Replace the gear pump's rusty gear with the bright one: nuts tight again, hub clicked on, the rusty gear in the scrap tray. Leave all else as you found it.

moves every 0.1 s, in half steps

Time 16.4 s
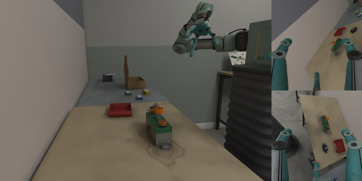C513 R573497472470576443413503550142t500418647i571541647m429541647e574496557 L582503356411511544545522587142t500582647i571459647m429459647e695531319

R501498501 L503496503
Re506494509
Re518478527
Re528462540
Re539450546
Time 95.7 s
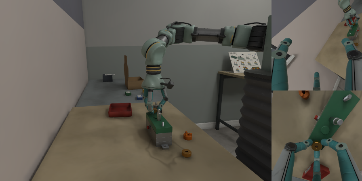C513 R516562427500600500401500487028t500478647i519511646m481511647e549482485 L568503303411511544545521587142t500582647i571459647m429459647e680531266

R501498501500604500500t500496499m497501499
R503498503500630500500
R503498503500640500500t500498500i502501500m497502500
R503498503500644500500t500499501i502501501
R503498503499646501500
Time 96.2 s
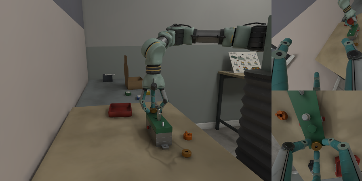C513 R516561427500600500423500563036t500474646i523513646m477513646e549485486 L568503303411511544545521587142t500582647i571459647m429459647e680531266

R503498503500646500500
R501498501500646500500
R501498501500646500500
R501498501501648501500e500532503
R503498503501648501500
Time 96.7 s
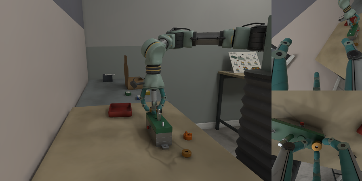C513 R516561427500600500512500599037t500474647i523513647m477513646e550489488 L568503303411511544545521587142t500582647i571459647m429459647e680531266

R503500503500646500500
R503498503500646500500
R501498501500646500500
R501498501500646500500
R501498501500646500500
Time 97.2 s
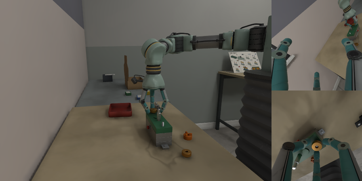C513 R516562427500600500591500543037t500474647i523513647m477513646e550495488 L568503303411511544545521587142t500582647i571459647m429459647e680531266

R503498503500646500500
R503498503500646500500
R503498503500646500500
R501498501500646500500
R501498501500646500500
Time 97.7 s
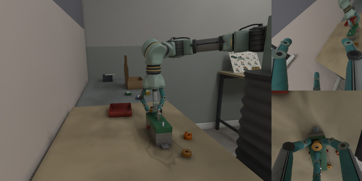C513 R516562427500600500584500446037t500474647i523513647m477513646e551501489 L568503303411511544545521587142t500582647i571459647m429459647e680531266

R501498501500646500500
R501498501500646500500
R501498501500646500500
R503498503500646500500
R503498503500644500500
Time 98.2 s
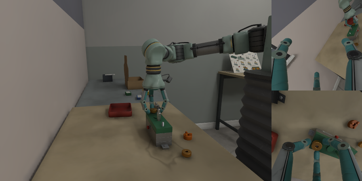C513 R516562427500600500500500400037t500474647i523513647m477513646e551508488 L568503303411511544545521587142t500582647i571459647m429459647e680531266

R504498501500630500500
R503498500500608500500
R501498501500570500500
R501498501
hold
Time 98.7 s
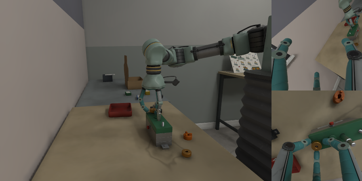C513 R516562427500600500437500422037t500474647i523513647m477513646e552512487 L568503303411511544545521587142t500582647i571459647m429459647e680531266

hold
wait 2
R503498503500500500500
Rt500505500i495498500m504498500
hold
R501498501500498500500t500505500i495497500
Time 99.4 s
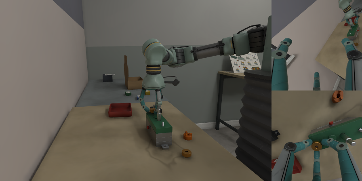C513 R516562427500600500436500423030t500478647i520512647m480512646e552512487 L568503303411511544545521587142t500582647i571459647m429459647e680531266

R501498501500496500500t500505500i495497500m504498500
Rt500500499i495497500m504498500
R501498501500494500500t500502499i499499499m500499500
R501498501500488500500t500508496i491495495m508496496
R501498504500476500500t500515494i483490491m516492492
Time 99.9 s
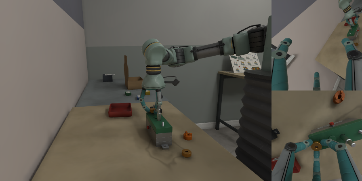C513 R516562427500600500440500420026t500479646i517510647m482510646e552512487 L568503303411511544545521587142t500582647i571459647m429459647e680531266

R501496504500450500500t500519491i478487487m521489488
R500496503499414501500
R500496503499382501500t500515494i483488490m517491491
R501496501499364501500t500516492i481486488m519490489
R501496501500356500500t500517492i480486487m521490488
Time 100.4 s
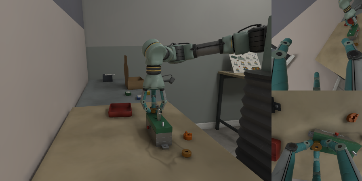C513 R516562427500600500501500400024t500480646i516511646m482510646e551508488 L568503303411511544545521587142t500582647i571459647m429459647e680531266

R500496500500356500500
R500496500500354500500t500515493i482487489m519491490
R501496501500354500500t500513494i485488491m517492492
R501496501499354501500t500515493i482486489m518491490
R501496501500354500500t500517492i480485487m521490488
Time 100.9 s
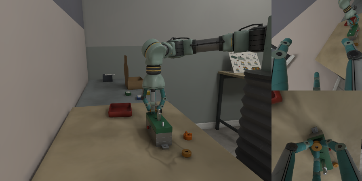C513 R516562427500600500585500447024t500480646i516511646m482510646e550501488 L568503303411511544545521587142t500582647i571459647m429459647e680531266

R501496501500354500500t500512495i487489492m515493493
R501496501500354500500
R501496501499354499500
R501496501499354499500
R501496501500354500500
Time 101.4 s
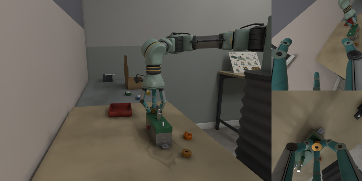C513 R516562427500600500590500544024t500480646i517511646m482510646e550495488 L568503303411511544545521587142t500582647i571459647m429459647e680531266

R501496501499354501500
R501496501499354501500
R501496501500354500500
R501496501500354500500
R501496501500354500500
